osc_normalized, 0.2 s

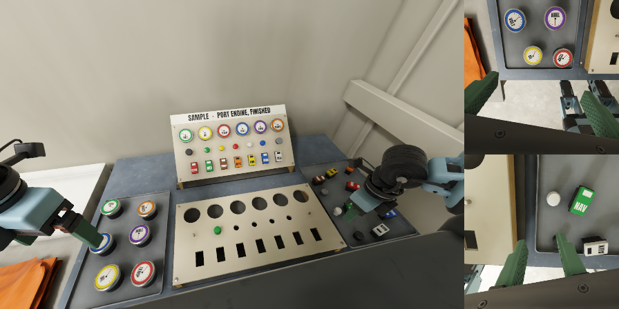R 284 -411 958, 1 0 -100, 26 -97 0, 38. L 286 250 1120, -1 0 -100, -24 -97 1, 110. Base. Head -11 44. Camera 114 -16 1432, 71 -14 -69, -20 -98 0

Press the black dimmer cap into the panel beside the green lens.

[-0.144, -0.152, -0.076, 0.000, 0.000, 0.000, 0.30, 0.000, 0.000, 0.000, 0.000, 0.000, 0.000, -1.00, 0.000, 0.000, 0.000, 0.000, 0.000]
